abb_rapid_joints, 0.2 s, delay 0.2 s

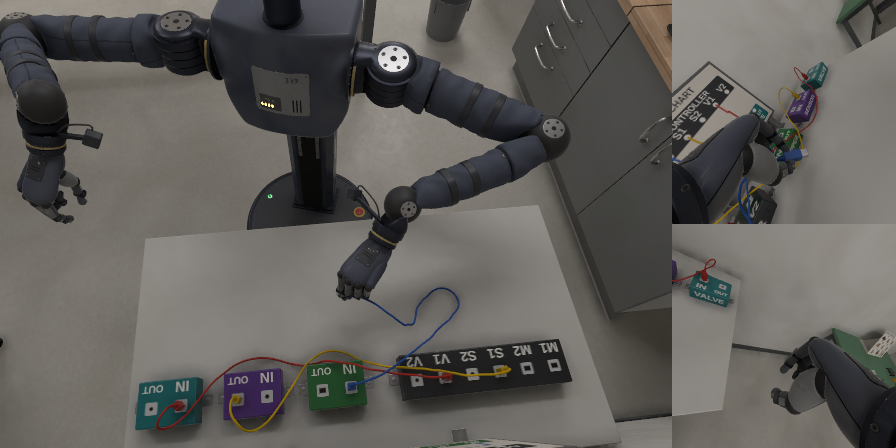R joints 94 83 -74 128 72 -85 56, 451 -350 235, -1 0 -100, 98 -20 -1, 14, tips 15 26 124, 15 67 126, 7 43 74, -10 40 66, -21 39 60. L joints 81 78 -93 135 33 -41 50, 482 220 127, 36 -4 -93, -80 49 -33, 3, tips 15 -33 124, 16 -59 125, 7 -45 63, -10 -43 56, -22 -41 51. Torso joints 686. Base. Camera 735 228 985, -43 -7 -90, -19 98 1
T_ROB_R: MoveAbsJ [93.5,82.8,-73.7,128.3,72.1,-84.9,56.1], vmax, fine, tool0;
T_ROB_R: g_MoveTo 14.1;
T_ROB_R: Set_thumb [14.9,26.3,124.2];
T_ROB_R: Set_index [15.2,67.4,125.6];
T_ROB_R: Set_middle [6.6,43.4,73.8];
T_ROB_R: Set_ring [-9.6,40.1,65.7];
T_ROB_R: Set_little [-21.4,38.9,59.6];
T_ROB_L: MoveAbsJ [80.6,77.8,-93.4,135.4,33.0,-41.4,49.6], vmax, fine, tool0;
T_ROB_L: g_MoveTo 3.5;
T_ROB_L: Set_thumb [15.2,-33.4,124.0];
T_ROB_L: Set_index [15.7,-59.1,125.1];
T_ROB_L: Set_middle [7.0,-44.6,62.9];
T_ROB_L: Set_ring [-9.9,-42.6,56.1];
T_ROB_L: Set_little [-21.7,-41.1,50.8];
Set_torso [685.7];
Set_base [0.0,0.0,0.0];

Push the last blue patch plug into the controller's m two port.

T_ROB_R: MoveAbsJ [93.5,82.7,-73.7,128.3,72.1,-85.0,56.1], vmax, fine, tool0;
T_ROB_R: Set_thumb [14.3,26.3,124.3];
T_ROB_R: Set_index [15.1,67.1,125.6];
T_ROB_R: Set_middle [6.5,43.4,73.7];
T_ROB_R: Set_ring [-9.6,40.1,65.3];
T_ROB_R: Set_little [-20.8,38.9,59.2];
T_ROB_L: MoveAbsJ [82.5,91.5,-93.5,127.4,59.2,-25.8,5.8], vmax, fine, tool0;
T_ROB_L: g_MoveTo 0.3;
T_ROB_L: Set_thumb [16.4,-46.4,120.1];
T_ROB_L: Set_index [18.1,-45.6,120.4];
T_ROB_L: Set_middle [6.9,-44.6,62.9];
T_ROB_L: Set_ring [-10.0,-42.8,56.0];
T_ROB_L: Set_little [-21.3,-41.1,50.7];
